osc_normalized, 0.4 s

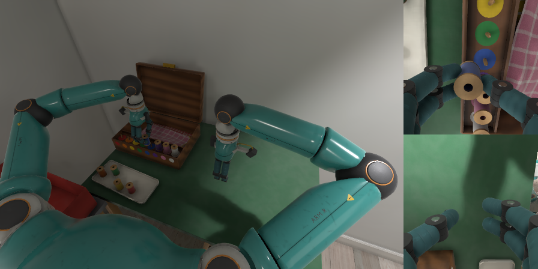R 394 -180 962, 0 0 -100, -99 14 0, 24, tips 0 -21 146, 12 20 146, -12 20 147. L 525 167 915, 0 1 -100, 99 -14 0, 18, tips 0 18 145, 12 -18 147, -12 -18 146. Base. Camera 1 -219 1479, 71 20 -68, 24 -97 -3

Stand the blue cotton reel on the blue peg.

[0.000, 0.000, 0.000, 0.000, 0.000, 0.000, 0.62, 0.000, 0.000, 0.000, 0.000, 0.000, 0.000, 0.000, 0.000, 0.000, 0.127, -0.006, -0.014, 0.000, 0.000, 0.000, 0.94, 0.000, 0.000, 0.000, 0.000, 0.000, 0.000, 0.000, 0.000, 0.000, 0.000, 0.000, 0.000]
